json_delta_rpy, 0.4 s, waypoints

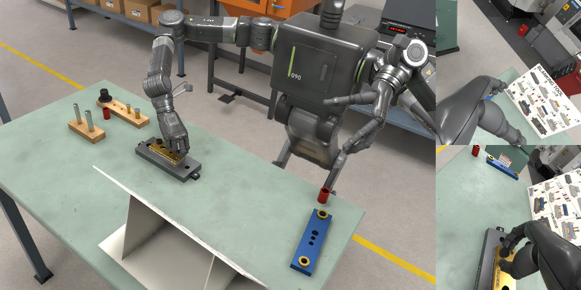R 444 -243 69, 0 -1 -100, 34 94 -1, 24, tips 15 27 124, 24 66 125, 6 66 125, -10 40 66, -21 40 59. L 404 214 370, 57 -68 -47, -55 -73 40, 96, tips 15 12 123, 21 -106 124, 4 -106 125, -13 -107 122, -28 -104 102. Base. Camera 1087 369 816, -63 -45 -63, -61 79 5

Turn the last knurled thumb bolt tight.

{"right": {"position": {"x": -0.3, "y": 0.8, "z": -0.9}, "rotation": {"roll": 0.2, "pitch": -0.2, "yaw": 47.5}, "thumb": {"thumb_x": -0.2, "thumb_y": -0.4, "thumb_z": -0.1}, "index": {"index_x": 0.0, "index_y": -0.4, "index_z": 0.0}, "middle": {"middle_x": 0.0, "middle_y": -0.5, "middle_z": 0.0}, "ring": {"ring_x": 0.0, "ring_y": 0.0, "ring_z": 0.1}, "little": {"little_x": 0.4, "little_y": 0.1, "little_z": 0.1}}, "left": {"position": {"x": -0.1, "y": 0.1, "z": -0.2}}, "base": {"forward": 0.4, "left": 0.3, "turn_left": 0.0}}
